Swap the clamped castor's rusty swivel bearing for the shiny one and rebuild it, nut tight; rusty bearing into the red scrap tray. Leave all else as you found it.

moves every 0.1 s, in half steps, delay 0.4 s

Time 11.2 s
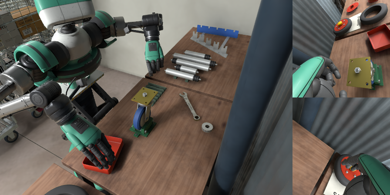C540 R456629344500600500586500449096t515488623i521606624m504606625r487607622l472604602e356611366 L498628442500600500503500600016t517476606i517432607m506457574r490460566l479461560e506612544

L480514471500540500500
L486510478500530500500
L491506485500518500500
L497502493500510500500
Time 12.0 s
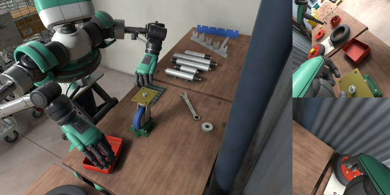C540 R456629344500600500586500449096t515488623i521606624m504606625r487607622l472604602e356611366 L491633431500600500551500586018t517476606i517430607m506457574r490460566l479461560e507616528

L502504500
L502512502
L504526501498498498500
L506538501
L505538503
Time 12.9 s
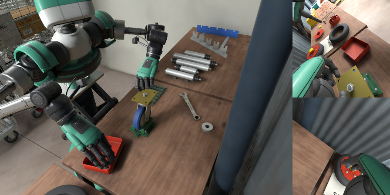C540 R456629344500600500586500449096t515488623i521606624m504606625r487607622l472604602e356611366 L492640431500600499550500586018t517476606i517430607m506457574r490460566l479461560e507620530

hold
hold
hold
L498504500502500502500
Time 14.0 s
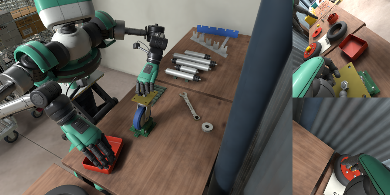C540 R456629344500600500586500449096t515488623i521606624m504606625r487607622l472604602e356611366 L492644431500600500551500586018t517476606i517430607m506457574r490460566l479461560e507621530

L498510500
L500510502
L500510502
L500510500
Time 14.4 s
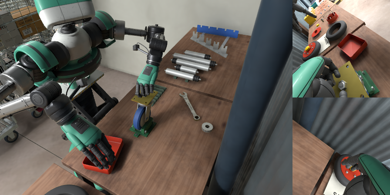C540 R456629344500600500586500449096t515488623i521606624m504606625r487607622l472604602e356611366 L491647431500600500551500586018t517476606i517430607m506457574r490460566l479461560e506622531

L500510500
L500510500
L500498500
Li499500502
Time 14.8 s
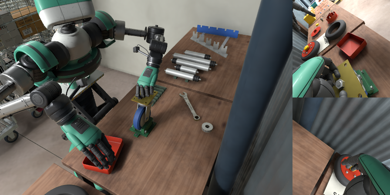C540 R456629344500600500586500449096t515488623i521606624m504606625r487607622l472604602e356611366 L491649432500600500551500586018t517476606i517430607m506457574r490460566l479461560e506623531

L500500500
hold
hold
hold
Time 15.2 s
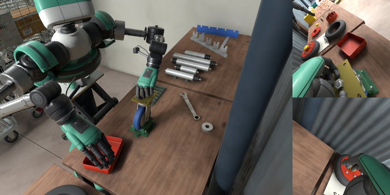C540 R456629344500600500586500449096t515488623i521606624m504606625r487607622l472604602e356611366 L491649431500600500551500586018t517476606i517430607m506457574r490460566l479461560e506623531

L502498500t500499500i500502500
L502496498t501494499i501506498m500500499r500499498l500500499
L501496496t501487496i502512495m500500497r500500497l500500497
Lt502480492i504518490m500500497r500500497l501500497
L500498500t500503502i500498502m500500502r500500502l500500501
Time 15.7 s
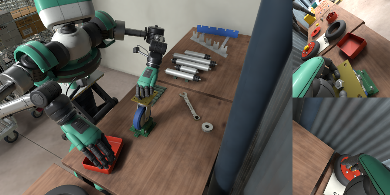C540 R456629344500600500586500449096t515488623i521606624m504606625r487607622l472604602e356611366 L491649431500600500551500586017t517476606i517431608m506457574r490460566l479461560e506623531

Lt500499500i500504500m500500502r500500502
Lt501491496i500512495m500500499r500499499l500500499
Lt502482491i503518489m500500497r500500497
Lt502483491m500500497r500500497
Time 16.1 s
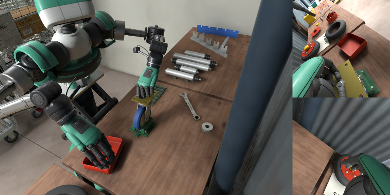C540 R456629344500600500586500449096t515488623i521606624m504606625r487607622l472604602e356611366 L492649431500600500550500586006t518468605i519438606m506457571r490460563l479461557e506623530

L500500500500496500500t503479489i505522487m500500497r500500497l501499498
L500500500500478500500m500500497r500500497l501499498
L502500502500458500500m500500497r500500497l501499498
L502502502500450500500m500500497r500500497l500500498
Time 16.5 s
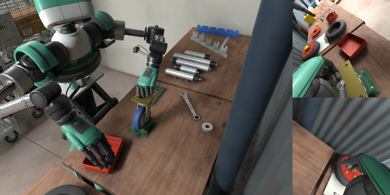C540 R456629344500600500586500449096t515488623i521606624m504606625r487607622l472604602e356611366 L491648431500600500551500586006t517468605i518438607m506457571r490459563l479461557e506623530

L503502504500448500500
L503502504500446500500t501479487i505521485m500500497r500499498l500500498
L501502504500446500500
L501502504500448500500
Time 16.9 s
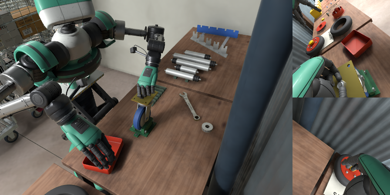C540 R456629344500600500586500449096t515488623i521606624m504606625r487607622l472604602e356611366 L492648431500600500532500595005t518468606i518439608m506457567r490460560l479460554e506622534

L503502504500452500500t501484492i504517489m500499499l500499499e502488498
L503502504500468500500t500494497i501507497m500499500l500499500
Lt500501500i500499500m500500501l500500501
Lt500502500
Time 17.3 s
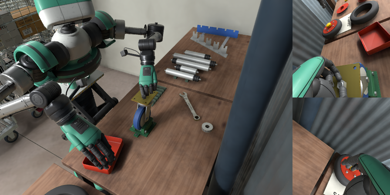C540 R456629344500600500586500449096t515488623i521606624m504606625r487607622l472604602e356611366 L492648431500600500499500600005t519468606i518439608m506457564r490459557l479460552e507621536

Lt500503501i500498500
Lt500503500i500498500
Lt500503500i500497500
Li499497500
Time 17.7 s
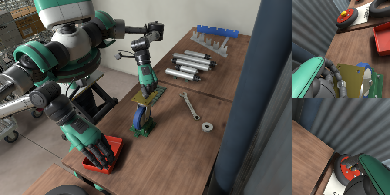C540 R456629344500600500586500449096t515488623i521606624m504606625r487607622l472604602e356611366 L492648431500600500476500597006t519468606i518439608m506456564r490459557l478459552e507619536

Lr500500501
Lt499500500m500501505r500500503l500500502
Lm500500506r500501503
Lt499500500m500500506l501502503
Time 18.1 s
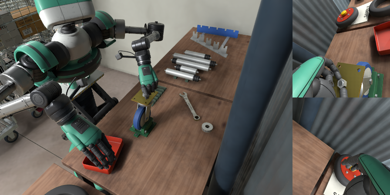C540 R456629344500600500586500449096t515488623i521606624m504606625r487607622l472604602e357611366 L492648431500600500476500597011t519471606i518436608m506456564r490459557l478459553e507619536

Lm500500505r500502503l501502503
Lr500502503l501501503
Lr500500502l500500502
L496500501m500499501r500500502l500500502
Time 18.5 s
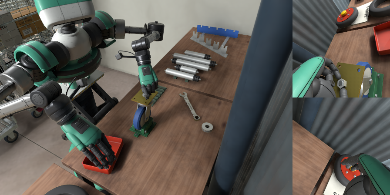C540 R456629344500600500586500449096t515488623i521606624m504606625r487607622l472604602e356611366 L492648431500600500476500597012t518472607i517433608m506457570r491460560l478460555e507619536

L486500503502498498500
L483500505r499500502
L505500513
L529500515i500501499r500499501
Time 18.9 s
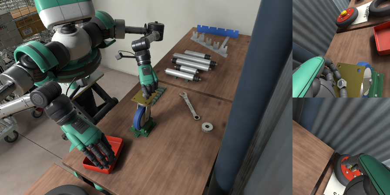C540 R456629344500600500586500449096t515488623i521606624m504606625r487607622l472604602e356611366 L492648431500600500476500597012t518472607i517433608m506457574r491461564l479461558e507619536

L531500494r500499501l500500501
L519500472i501503499
L486500468
L458500482
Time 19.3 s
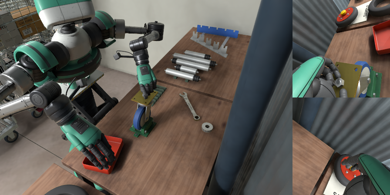C540 R456629344500600500586500449096t515488623i521606624m504606625r487607622l472604602e356611366 L492648433501600501475500597014t518472607i517432609m506456574r490461565l479461559e507619537

L454500507t503497499
L475500527t504496498
L514498532t501499499i499500500
L541498521
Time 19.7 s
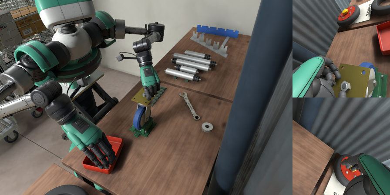C540 R457629345500600500586500449096t515488623i521606624m504606625r487607622l472604602e357611366 L493648429501600501475499597015t513475608i518434608m506456574r490460566l478461560e507619533

L544500494
L523502471e503494473
L485500466e503492465
L457498480
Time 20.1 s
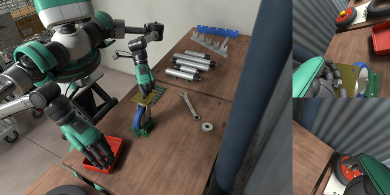C540 R456629344500600500586500449096t515488623i521606624m504606625r487607622l472604602e356611366 L492648433501600500475500597014t518472606i517431609m506456574r490460566l478461560e507620537

L454498505
L474500525
L514500530
L541500521
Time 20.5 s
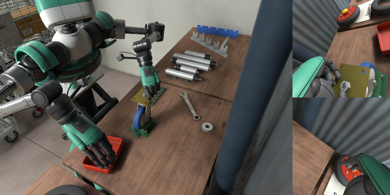C540 R457629345500600500586500449096t515488623i521606624m504606625r487607622l472604602e357611366 L492648429500600501475499597015t514474608i517434608m506456574r490460566l478461560e507619532

L542500494
L523500471
L485498466
L458498482
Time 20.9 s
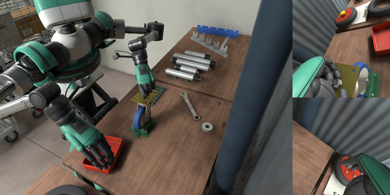C540 R456629344500600500586500449096t515488623i521606624m504606625r487607622l472604602e356611366 L492648433501600500475500597014t518472606i517431608m506456574r490460566l478461560e507619537

L454500507
L474500525t505497499
L512500530t501499500
L541500521
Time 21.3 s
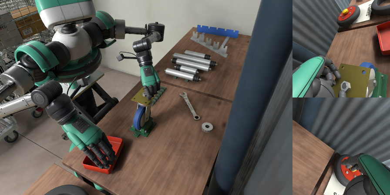C540 R457629345500600500586500449096t515488623i521606624m504606625r487607622l472604602e357611366 L493648429501600501475499597014t513474607i517434608m506456574r490460566l478461560e507619533

L544500494
L523500471e501496473
L485500466e501494465
L457498480e501496473
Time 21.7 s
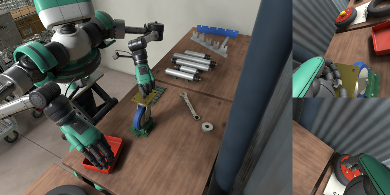C540 R456629344500600500586500449096t515488623i521606624m504606625r487607622l472604602e356611366 L492648433501600500475500597013t518472606i517431608m506456574r490460566l478461560e507620537

L454500507e502500500
L475500527t505497498
L514500530t501499499
L540498519
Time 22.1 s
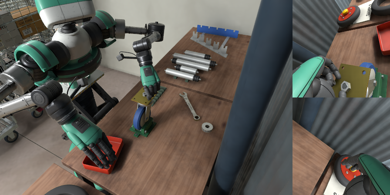C540 R457629345500600500586500449096t515488623i521606624m504606625r487607622l472604602e357610366 L493648429501600501475499597015t513475608i517434608m506456574r490460566l478461560e507619533

L542500494
L523502471
L485500466
L457498480
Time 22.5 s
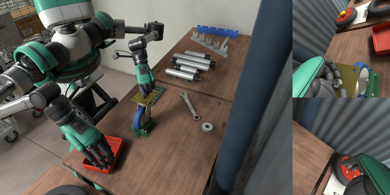C540 R456629344500600500586500449096t515488623i521606624m504606625r487607622l472604602e356611366 L490648433501600500475500597013t518472606i517431608m506456574r490460566l478461560e507619536

L454498507
L472500526
L512500530
L541500521
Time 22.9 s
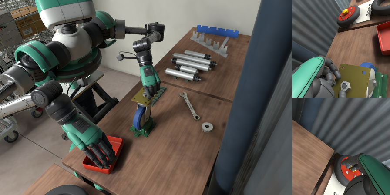C540 R457629345500600500586500449096t515488623i521606624m504606625r487607622l472604602e357611366 L492648429500600501475499597015t513474608i517434608m506456574r490460566l478461560e507619532

L544500494
L523502471
L485500466e501494465
L457498480e501492475
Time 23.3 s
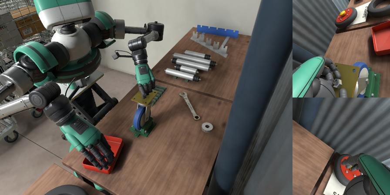C540 R456629344500600500586500449096t515488623i521606624m504606625r487607622l472604602e356611366 L492648433501600500475500597014t518472606i517431609m506456574r490460566l478461560e507620537

L454498505
L472500526t505497498
L512500530
L541500521t500500501
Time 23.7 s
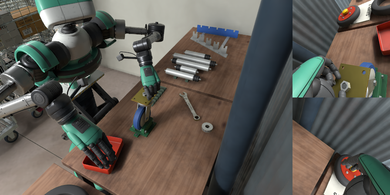C540 R457629345500600500586500449096t515488623i521606624m504606625r487607622l472604602e357611366 L492648429500600501475499597015t513475608i517434608m506456574r490460566l478461560e507619532

L544500494t499500501
L523500471
L486498468
L458498482
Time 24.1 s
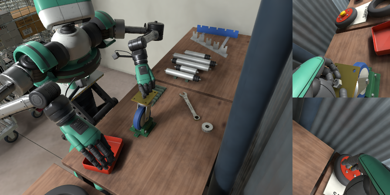C540 R456629344500600500586500449096t515488623i521606624m504606625r487607622l472604602e356611366 L490648433501600500475500597013t518472606i517431608m506456574r490460566l478461560e507619536

L454500507t504498499
L474500525t505497498
L514498530
L541498521
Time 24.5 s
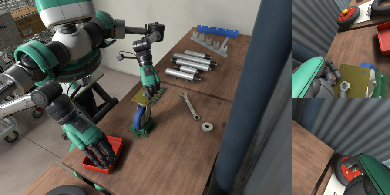C540 R457629345500600500586500449096t515488623i521606624m504606625r487607622l472604602e357611366 L493648429501600501475499597015t513474608i517434608m506456574r490460566l478461560e507619533

L542500494
L521502472
L485500466t499500500e503494465
L459500479e501492475
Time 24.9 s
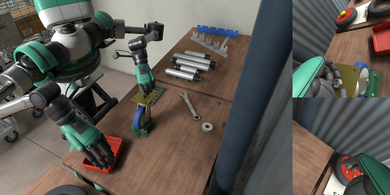C540 R456629344500600500586500449096t515488623i521606624m504606625r487607622l472604602e356611366 L490648433501600500475500597013t518472606i517431609m506456574r490460566l478461560e507619536

L454500507t503498499
L473500528t505497498
L512500530
L542498518
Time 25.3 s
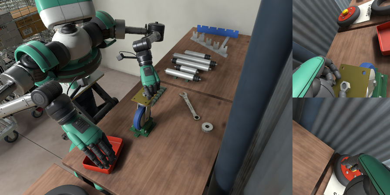C540 R457629345500600500586500449096t515488623i521606624m504606625r487607622l472604602e357611366 L492648429500600501475499597015t513475608i517434608m506456574r490460566l478461560e507619532

L544500494t499500500
L523500471
L486500468
L457498480
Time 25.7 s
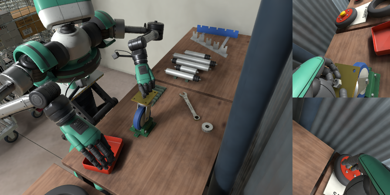C540 R456629344500600500586500449096t515488623i521606624m504606625r487607622l472604602e356611366 L492648433501600500475500597013t518472606i517431608m506456574r490460566l478461560e507619537

L454498505t504499500
L472500526t506498499
L512500530
L539500521t500499500
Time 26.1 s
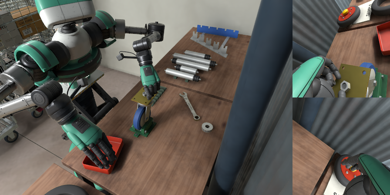C540 R457629345500600500586500449096t515488623i521606624m504606625r487607622l472604602e357611366 L493648429501600501474499597014t512474607i517434608m506456574r490460566l478461560e507619533

L529500501t499500500
L501502485
L489500484
Li500501500
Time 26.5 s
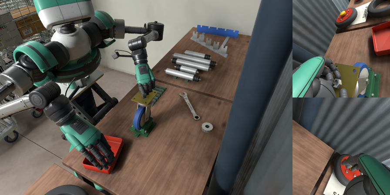C540 R456629344500600500586500449096t515488623i521606624m504606625r487607622l472604602e356611366 L490647433501600500475500597014t518472606i517431609m506456574r490460566l478461560e507619536

hold
hold
L491500508498500502500
L488500512
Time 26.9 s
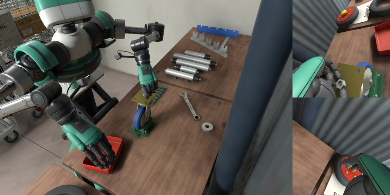C540 R456629344500600500586500449096t515488623i521606624m504606625r487607622l472604602e356611366 L491648431501600501475499597012t517472606i517434608m506456574r490460566l478461560e507619534

L507500517e500494522
L530500517i500501499
L532500496500500500500
L519500472i500504499
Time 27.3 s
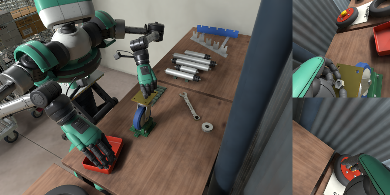C540 R456629344500600500586500449096t515488623i521606624m504606625r487607622l472604602e356611366 L490648432500600500475500597013t517472606i517433608m506456574r490460566l478461560e507620536

L486500468i500502500
L459498479i500501500
L454498507
L475500527t505497499i500499500
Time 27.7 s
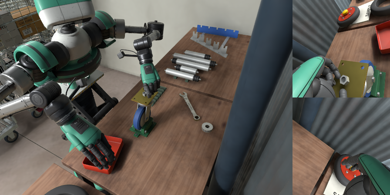C540 R456629344500600500586500449096t515488623i521606624m504606625r487607622l472604602e356611366 L495648432499600500475500597013t517472606i517433608m506456574r490460566l478461560e507619538

L514500532
L541500521t501500500
L544502494i500502499
L523502471t499500500i500504499
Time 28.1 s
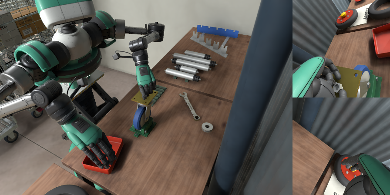C540 R456629344500600500586500449096t515488623i521606624m504606625r487607622l472604602e357611366 L489648432500600500475500597012t517473607i517434608m506456574r490460566l478461560e507619535

L486498468t499500500
L458498482
L454498507t503498499e500494502
L475500527t505497498
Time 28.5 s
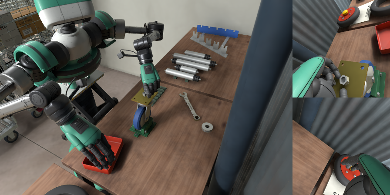C540 R456629344500600500586500449096t515488623i521606624m504606625r487607622l472604602e356611366 L495648432499600500475500597013t518472607i517433608m506456574r490460566l478461560e507620537

L514500532t502499499
L543500520
L546500493t499500500i500502499
L523500471i500504499
